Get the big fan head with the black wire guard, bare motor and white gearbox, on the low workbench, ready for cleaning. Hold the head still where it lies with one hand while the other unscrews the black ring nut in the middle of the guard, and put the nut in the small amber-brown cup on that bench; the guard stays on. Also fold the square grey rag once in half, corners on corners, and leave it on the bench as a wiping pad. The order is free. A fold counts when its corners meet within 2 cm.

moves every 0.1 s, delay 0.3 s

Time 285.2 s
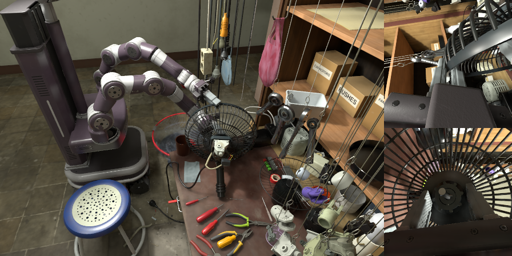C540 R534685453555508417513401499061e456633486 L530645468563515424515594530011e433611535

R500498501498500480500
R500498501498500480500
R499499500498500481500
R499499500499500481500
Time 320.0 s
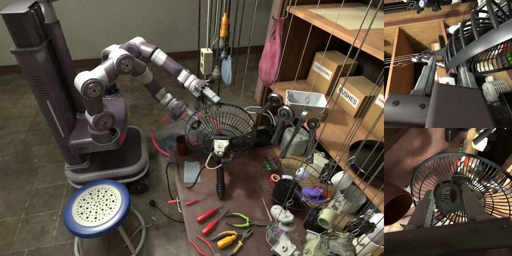C540 R503688486576549456563429531047e426605487 L530645468563514424515594530040e433611536

R487503497490491514500 L473493518501500500500
R487502496489491513500 L467486517501499500500
R488502496489491513500 L463478515502498501500
R488502496489491513500 L464471516504496503500
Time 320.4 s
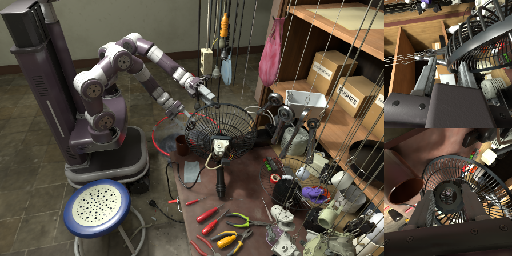C540 R497690486570557458571449550047e425601486 L521643474563514424515594530040e426604539

R488503496490492514500 L468466519505494505500
R487503496490492514500 L471465523506493507500
R487503496489491514500 L473468526507493508500
R488502496489491513500 L473475532508493508500
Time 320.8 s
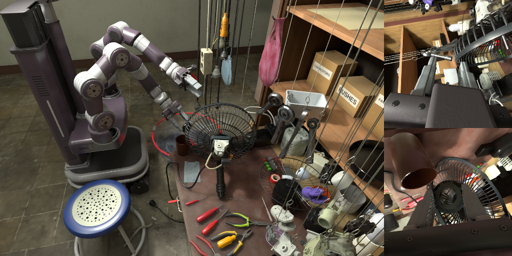C540 R492691484564564457571473565047e424598485 L507632481567520429510593535040e409593545

R489502496490492512500 L472483539509493509500
R493501497494495508500 L472491543509493509500
R497500499 L475497542508494509500
L484500527505496506500
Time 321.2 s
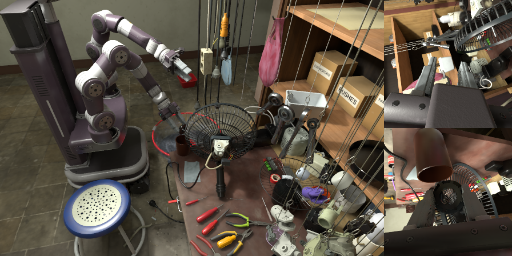C540 R487693482557568455564497576047e424596485 L495622494571535439495589545040e391583553

L494501511
hold
L500500500501500501500
hold
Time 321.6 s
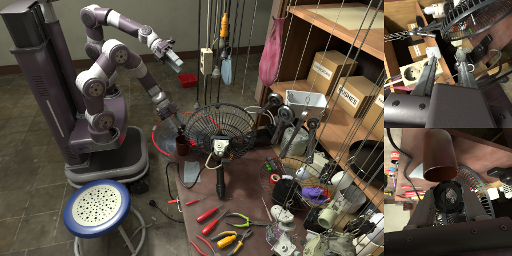C540 R486693482556569454563500577047e424596485 L488621506571545446485585550040e382580556

hold
R502503494
R504507488
R505511487
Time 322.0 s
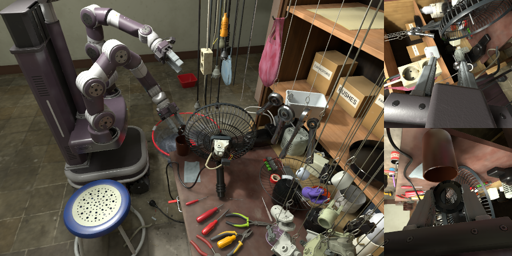C540 R486693482556569454563500577047e424596485 L488621506571546446484584551040e382580556

R503513491
R501516496e507511503
R500516499500499500511e506513503 Le500501500
R500510499
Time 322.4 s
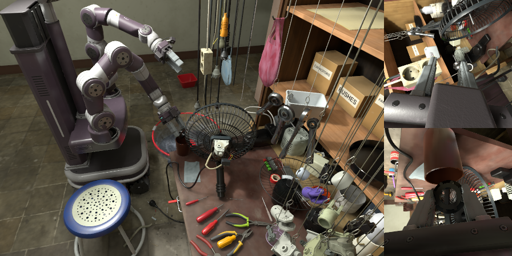C540 R488698477556569454563500577047e427598485 L488621506571546446484584551040e382580556

hold
hold
hold
hold
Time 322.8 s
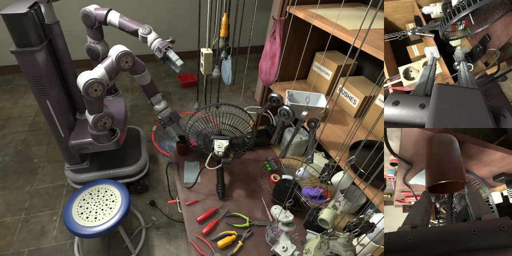C540 R488702477556569455563500578058e429602485 L488621506571546446484584551040e382581556

R487491506
R475483512
R470479514
R469481513
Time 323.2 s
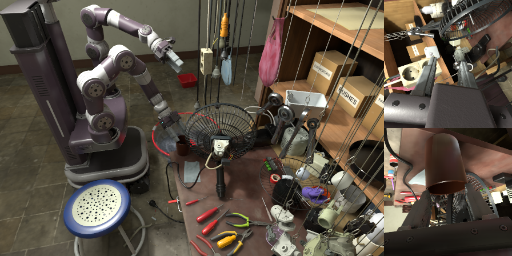C540 R486701478556569455563500578058e427601485 L488621506571546446484584551040e382581556

R468482513e480486499
R468483512e483484502 Le501498500
R467484511e483486500
R469486510499501500500
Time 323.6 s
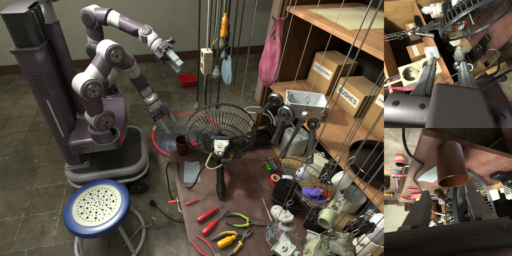C540 R473693484557569455562500578058e416594484 L488621506571546446484584551040e382580556

R480491506
R492497502
L500500500
hold
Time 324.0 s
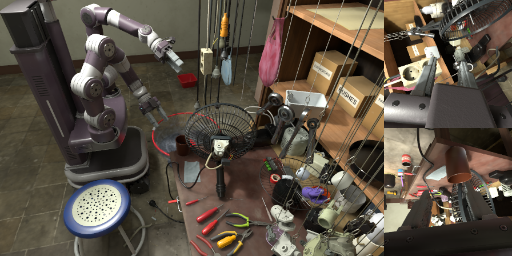C540 R462688488557569454563500578058e410589484 L488621506571546446484584551040e382580556

hold
hold
hold
hold
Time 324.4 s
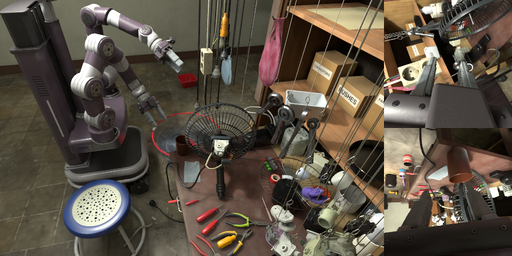C540 R461688488556569454563500578058e410589484 L488621506571546446484584551040e382580556

hold
hold
hold
hold
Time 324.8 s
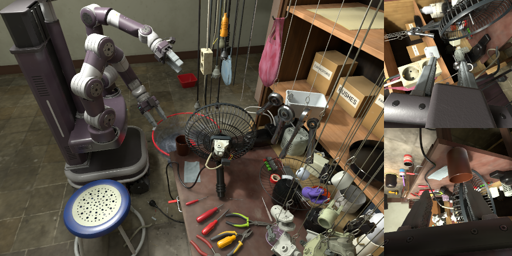C540 R461688488556569454563500578058e410589484 L488621506571546446484584551040e382580556

hold
hold
hold
hold
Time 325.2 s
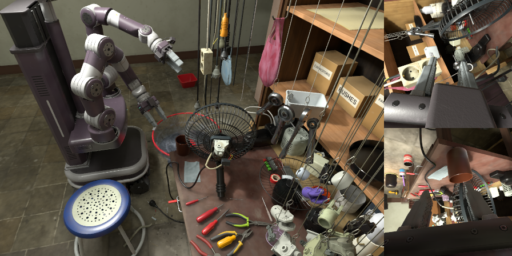C540 R461688488556569454563500578058e410589484 L488621506571546446484584551040e382580556

done
